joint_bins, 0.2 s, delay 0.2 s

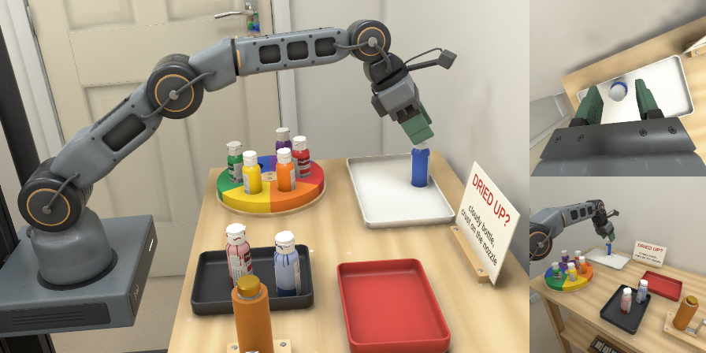R joints -2 48 41 -8 63 -163, 743 0 119, 49 -11 -87, -23 -97 -1, 52. Torso joints 289. Base. Camera 474 -928 492, -2 90 -43, 100 -2 -9

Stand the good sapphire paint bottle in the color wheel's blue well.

128 126 141 126 116 131 79 128 128 128 128
